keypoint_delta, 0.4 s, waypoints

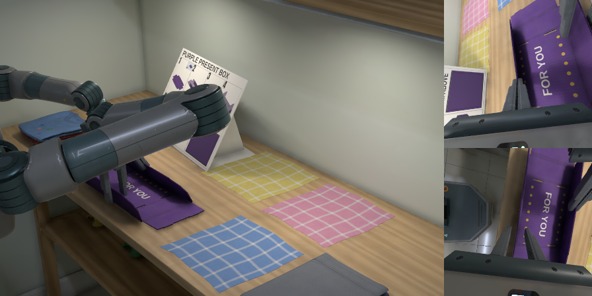R -318 911 1746, -2 96 27, 77 -16 61, 36. L -259 905 1916, 58 80 -14, -71 42 -56, 2. Base. Camera 1754, -1 41 91, 100 3 0

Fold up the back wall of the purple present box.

R502504502507495513482501493 L499500500503499504497502498
